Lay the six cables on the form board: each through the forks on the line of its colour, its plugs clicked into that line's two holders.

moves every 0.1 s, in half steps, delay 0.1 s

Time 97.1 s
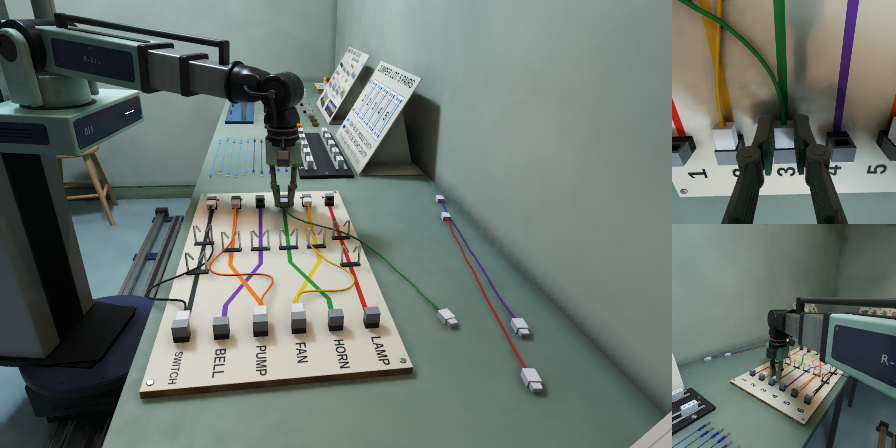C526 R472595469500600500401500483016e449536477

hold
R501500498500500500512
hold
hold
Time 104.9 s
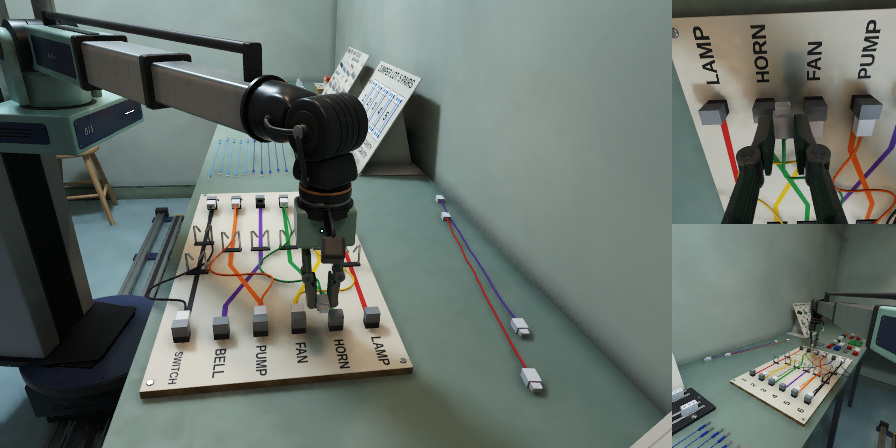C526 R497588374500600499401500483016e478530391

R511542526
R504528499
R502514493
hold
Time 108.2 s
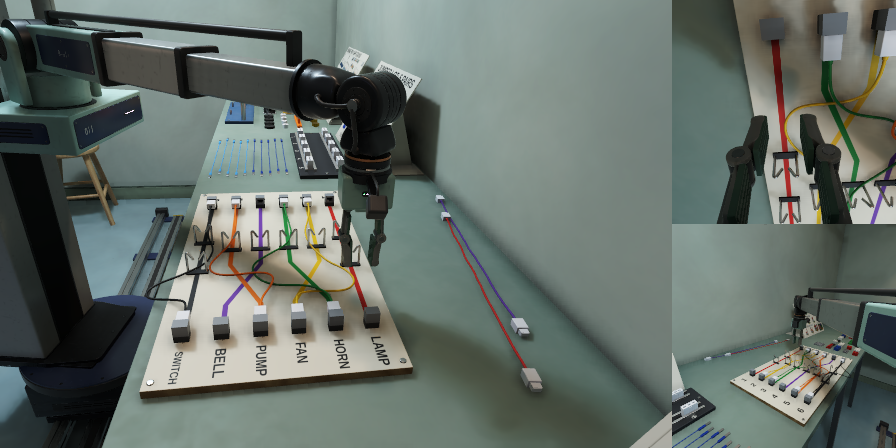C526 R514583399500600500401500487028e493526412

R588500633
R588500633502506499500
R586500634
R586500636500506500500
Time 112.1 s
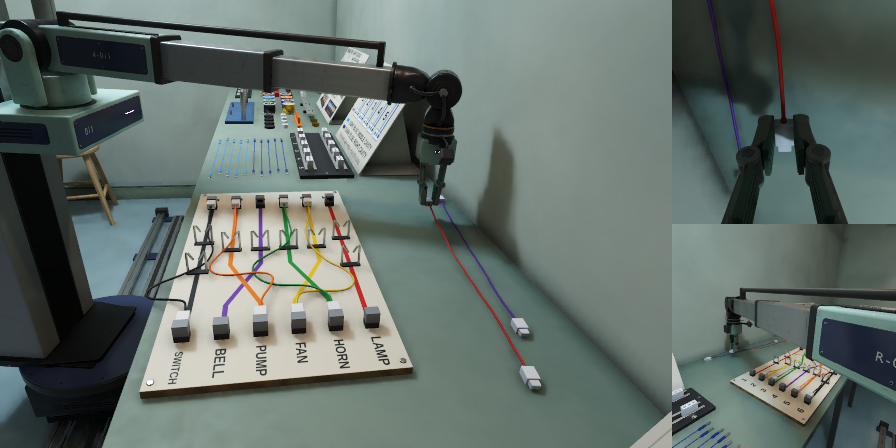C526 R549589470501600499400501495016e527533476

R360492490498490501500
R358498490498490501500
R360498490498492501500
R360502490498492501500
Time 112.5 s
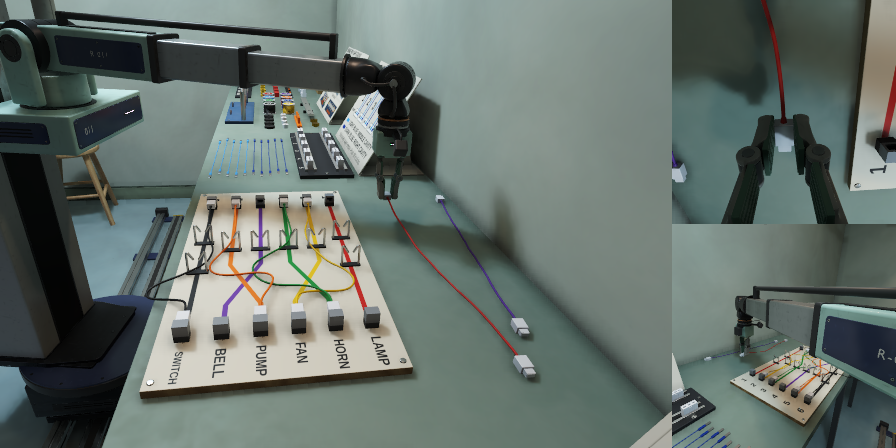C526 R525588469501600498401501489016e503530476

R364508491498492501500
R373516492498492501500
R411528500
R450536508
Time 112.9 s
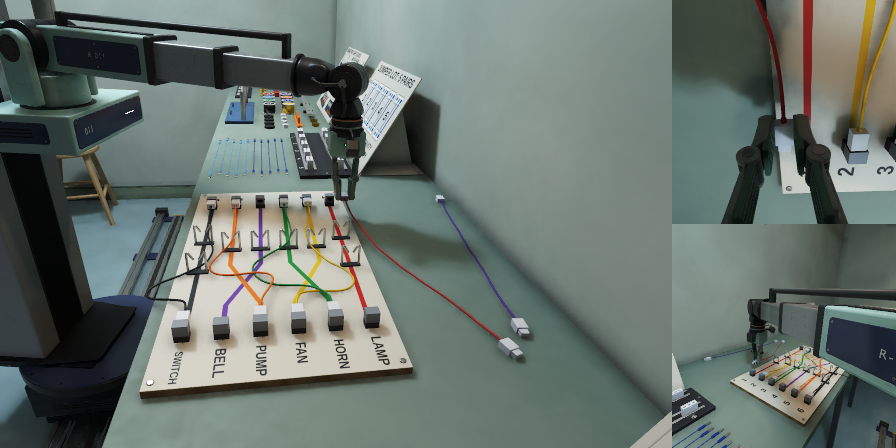C526 R501590468501600497401501484016e476532476

R484530511501498502500
hold
hold
R500500500500500500500
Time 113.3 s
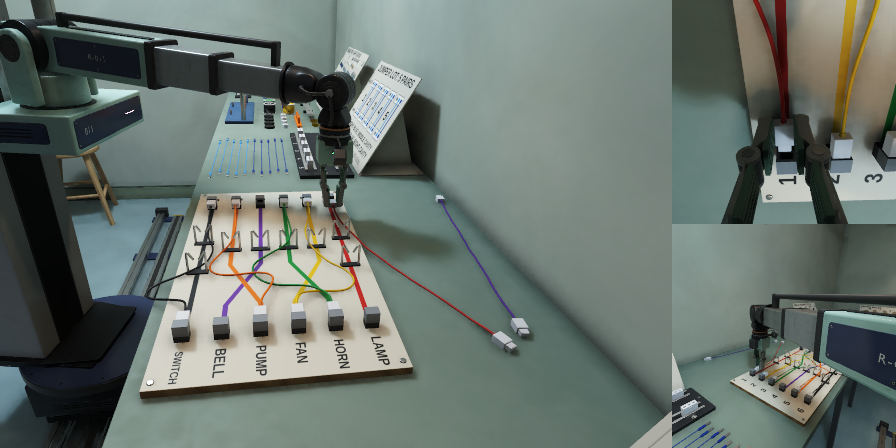C526 R499593469501600497401500483016e474535478

R498500501
hold
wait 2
R501500502
R498500507
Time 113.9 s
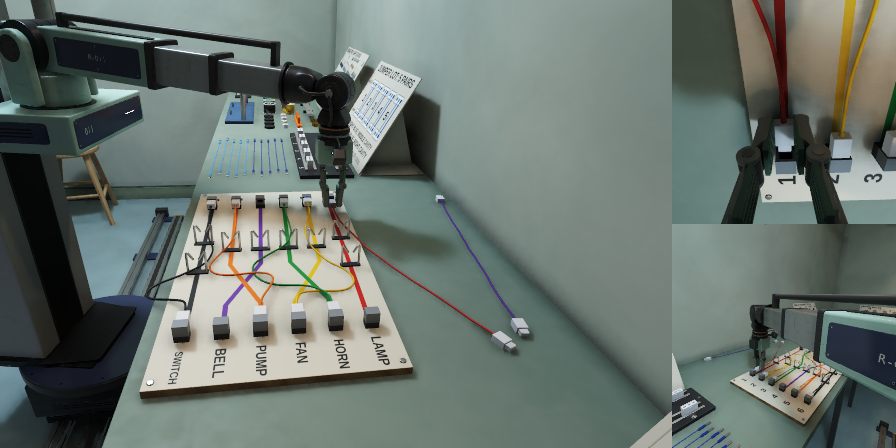C526 R498593469501600497401500483016e474535478

R497500511
R497500518
R495500520
R496500524
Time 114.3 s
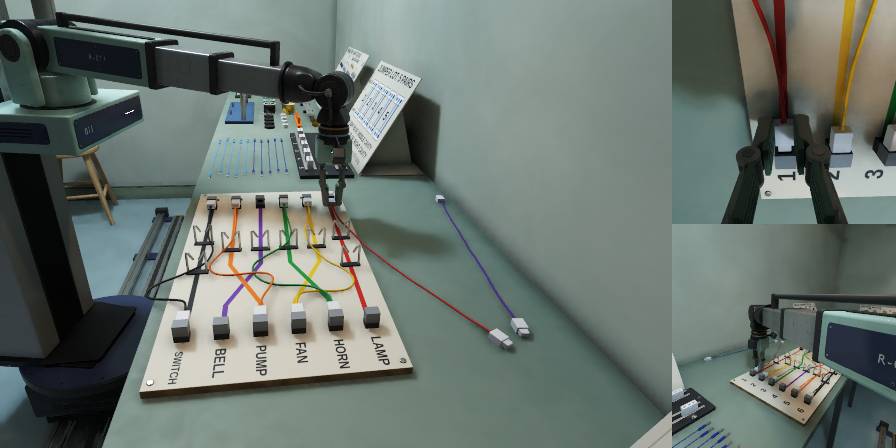C526 R498593471501600497401500483016e474535479

R495500526
R494500529
hold
R497500518
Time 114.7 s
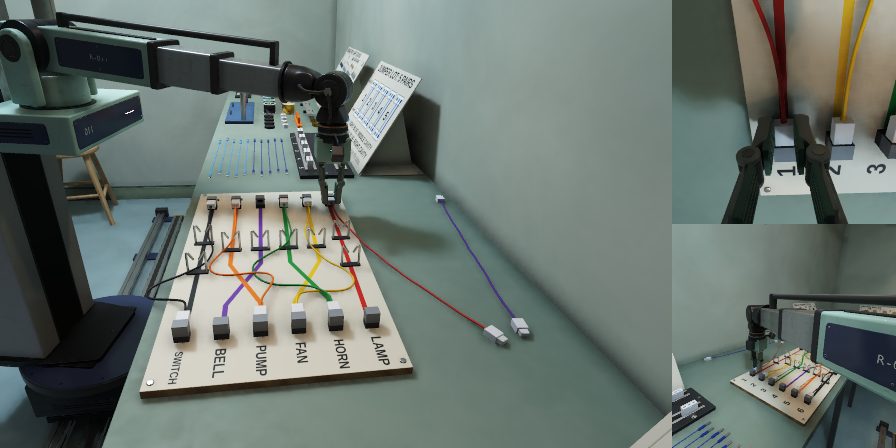C526 R498594473501600495401500484016e473535482

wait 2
R499500504
R500500494
R500500494
hold
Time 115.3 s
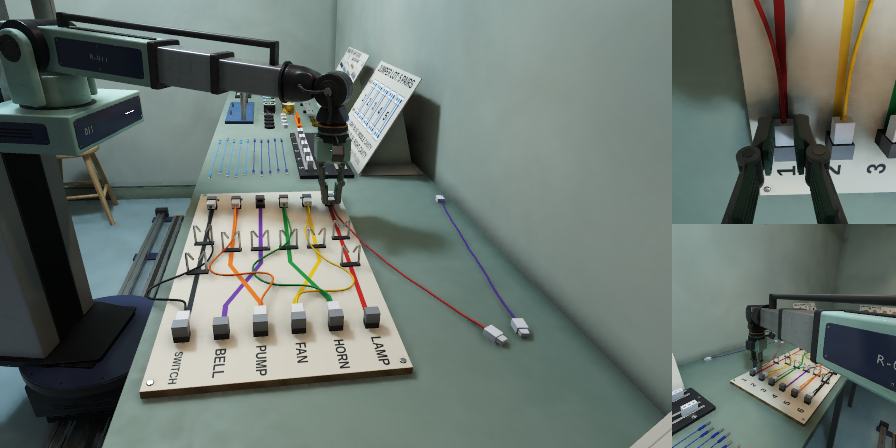C526 R498594473501600496401500483016e473535482

hold
R501500498500500500512
hold
hold
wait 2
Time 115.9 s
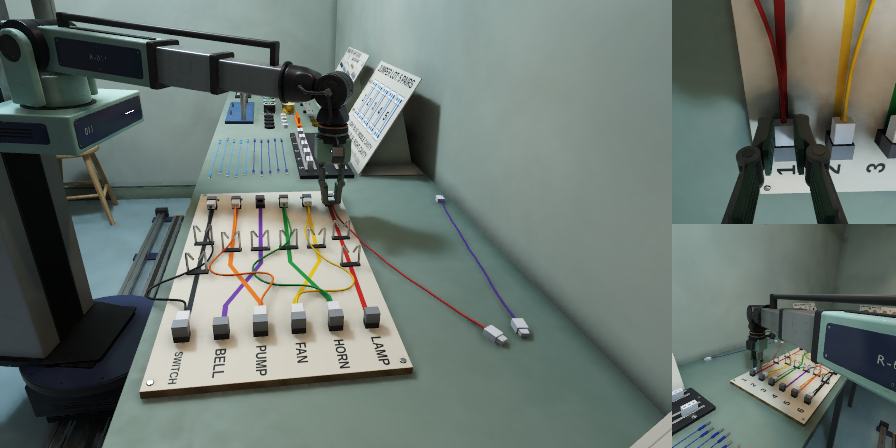C526 R498594473501600497401500483016e473535481

hold
hold
hold
R499494498
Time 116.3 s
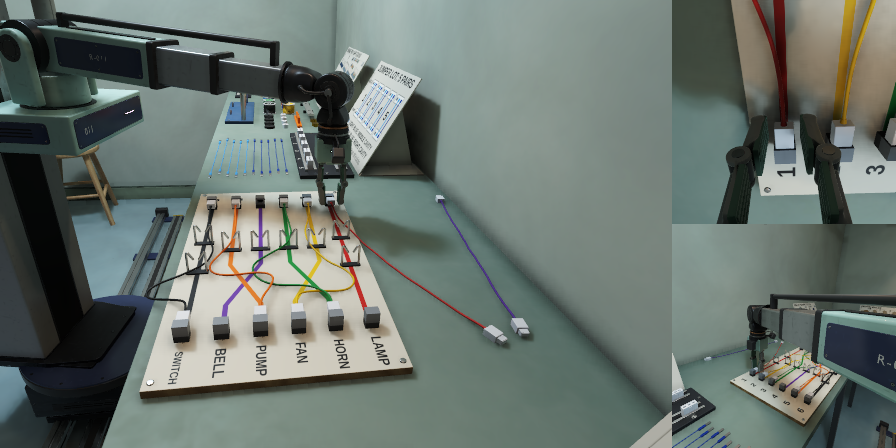C526 R498594472501600497401500483028e473535480

R504466493498496499500
R513440480498492499500
R536438444496488499500
R561456406496486499500
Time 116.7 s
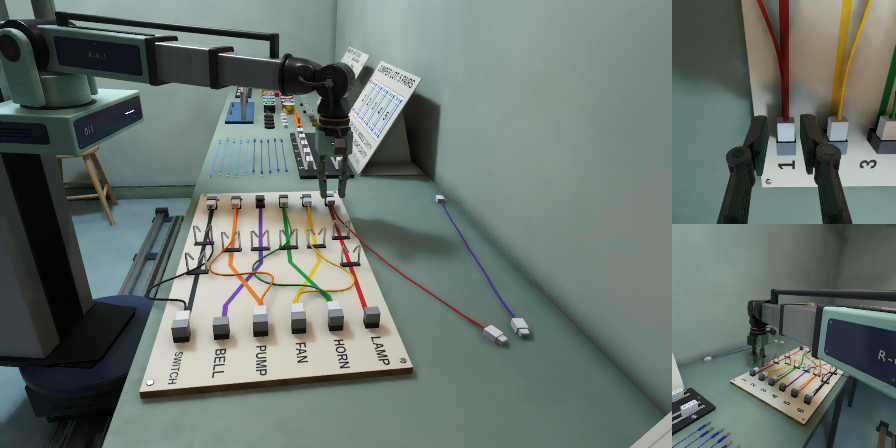C526 R499587471501600496402500481028e474531480

R579480376496484499500
R587492365495484497500
R587498361495484497500
R587500361495484497500
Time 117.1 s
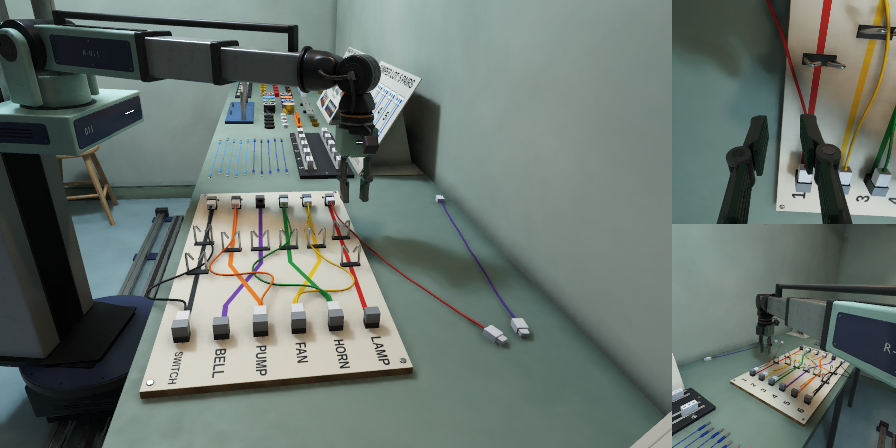C526 R513583447503600493404501471028e488527460

R587500361495484497500
R585500361493482498500
R586500363493484498500
R586500363493484498500
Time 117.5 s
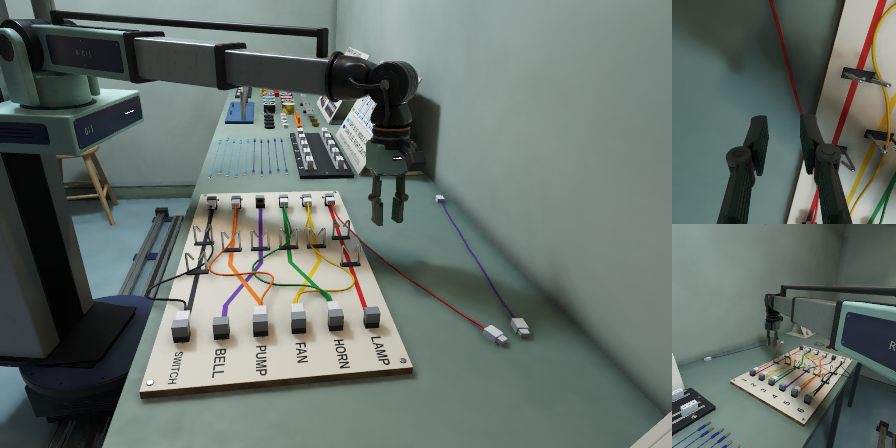C526 R526583427504600491407501462028e499527444

R588500363495484497500
R588500363495482497500
R587502361495482497500
R586504363495484497500
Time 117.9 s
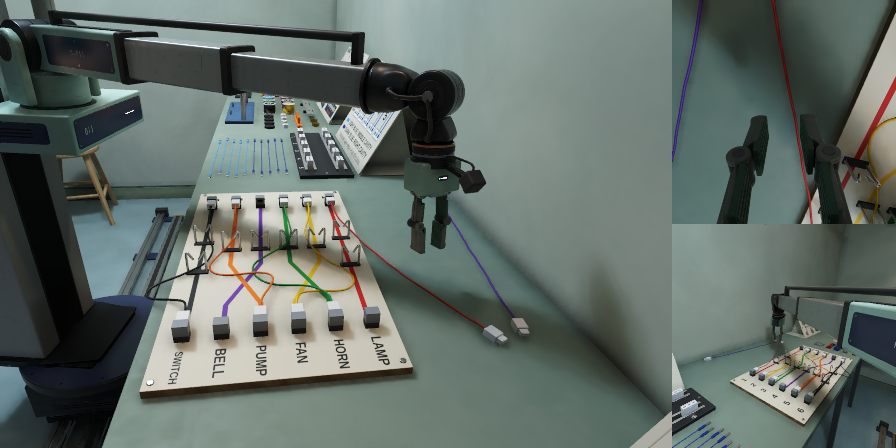C526 R540583403506599489411500453028e513527424

R581516369495484495500
R576528381495486497500
R559536406495488497500
R542534434496492499500
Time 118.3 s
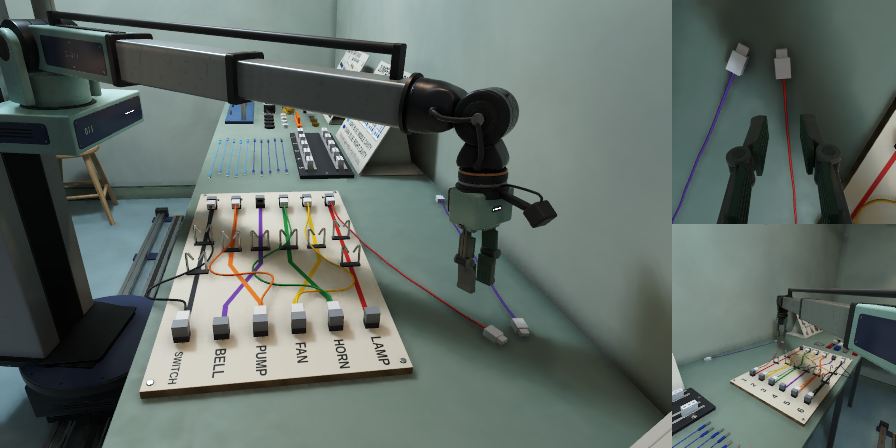C526 R553587381509599487416500446028e526529403

R522522467498494499500
R508510485
R503504495
hold
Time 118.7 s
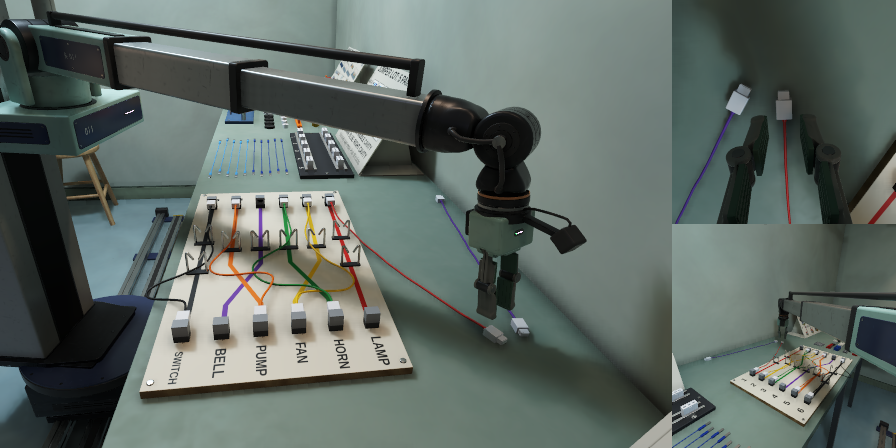C526 R557590375510599486418500443028e531533396

hold
R500524500
R501546502500502500500
R501560502
R501552502
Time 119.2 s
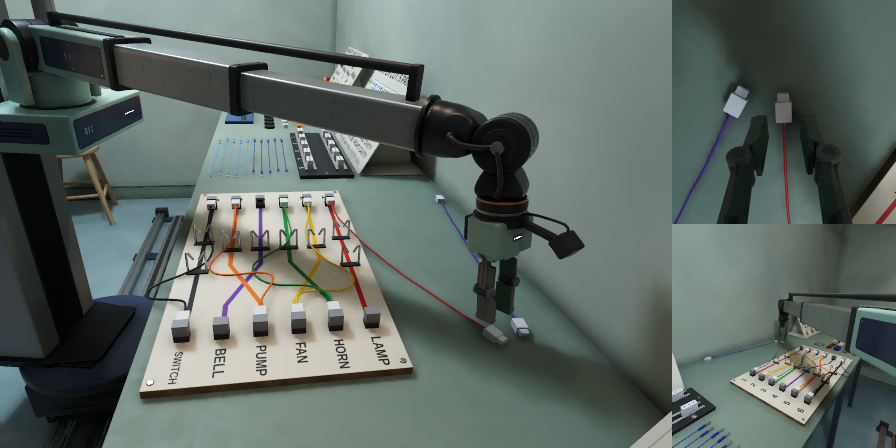C526 R557593375510599486418500443028e531536396

R500530500
R500516500
hold
hold
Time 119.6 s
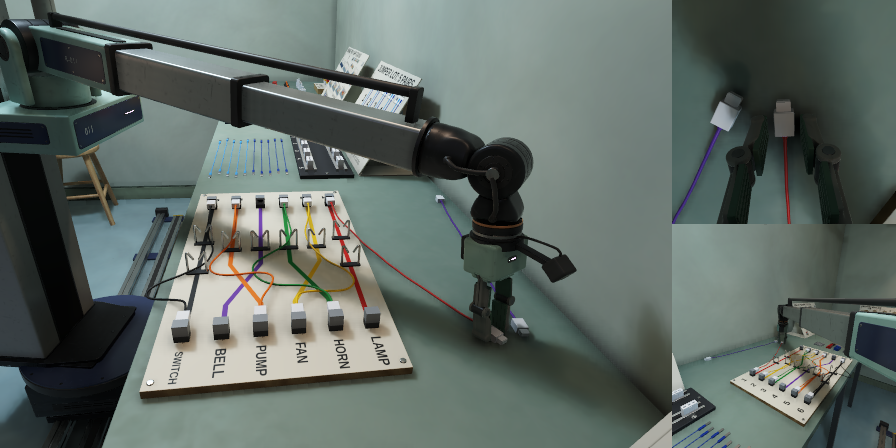C526 R558600375510599486418500443028e531542396

hold
R500500500500500500472
hold
hold
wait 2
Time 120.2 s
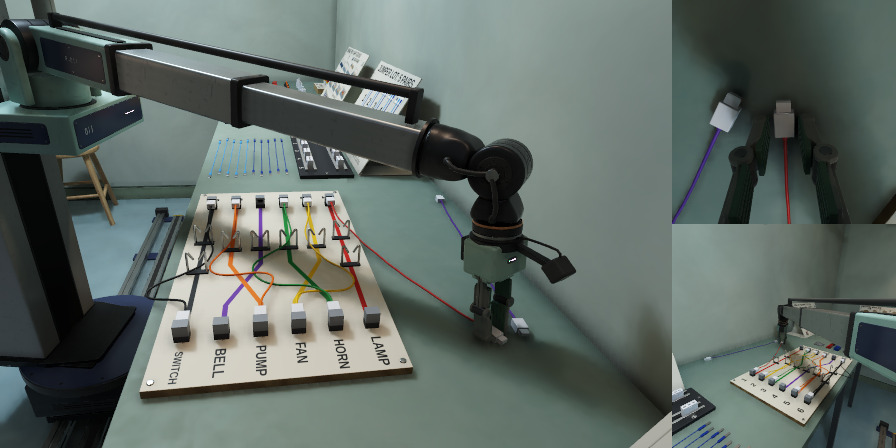C526 R558600375510599486418500443016e531542396

hold
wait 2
R499464502
R495426505500502500500
R494386508500504500500
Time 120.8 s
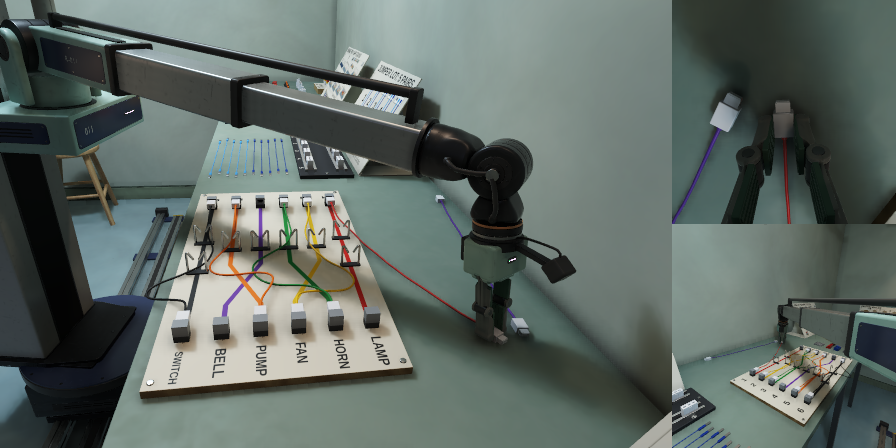C526 R558600375510599486418500443016e531542396

R491368511500506500500
R487362514
R483358519500504500500
R479360522500504500500
